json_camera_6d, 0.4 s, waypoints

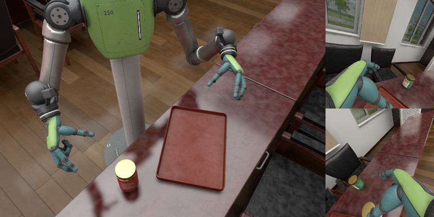R -250 133 740, 78 50 38, -32 84 -44, 96, tips 15 -12 123, 23 106 124, 6 106 125, -10 40 67, -21 39 60. L 221 -71 876, -50 87 1, -70 -41 59, 96, tips 15 12 123, 21 -106 124, 4 -106 125, -13 -107 122, -28 -104 102. Camera 1696, 0 -65 -76
{"right": {"position": [-0.250, 0.133, 0.740], "rotation": [0.536, -0.225, -0.814, -0.319, 0.839, -0.441], "gripper": 0.096, "thumb": [0.015, -0.012, 0.123], "index": [0.023, 0.106, 0.124], "middle": [0.006, 0.106, 0.125], "ring": [-0.010, 0.040, 0.067], "little": [-0.021, 0.039, 0.060]}, "left": {"position": [0.221, -0.071, 0.876], "rotation": [-0.513, -0.290, -0.808, -0.698, -0.408, 0.589], "gripper": 0.096, "thumb": [0.015, 0.012, 0.123], "index": [0.021, -0.106, 0.124], "middle": [0.004, -0.106, 0.125], "ring": [-0.013, -0.107, 0.122], "little": [-0.028, -0.104, 0.102]}}

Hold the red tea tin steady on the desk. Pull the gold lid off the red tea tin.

{"right": {"position": [-0.198, 0.145, 0.781], "rotation": [0.725, -0.180, -0.665, -0.313, 0.775, -0.550], "gripper": 0.096, "thumb": [0.015, -0.012, 0.123], "index": [0.023, 0.106, 0.124], "middle": [0.005, 0.106, 0.125], "ring": [-0.010, 0.040, 0.067], "little": [-0.021, 0.039, 0.061]}, "left": {"position": [0.124, 0.036, 0.886], "rotation": [-0.415, -0.381, -0.826, -0.669, -0.487, 0.561], "gripper": 0.096, "thumb": [0.015, 0.012, 0.123], "index": [0.021, -0.106, 0.124], "middle": [0.004, -0.106, 0.125], "ring": [-0.013, -0.107, 0.122], "little": [-0.028, -0.104, 0.102]}}
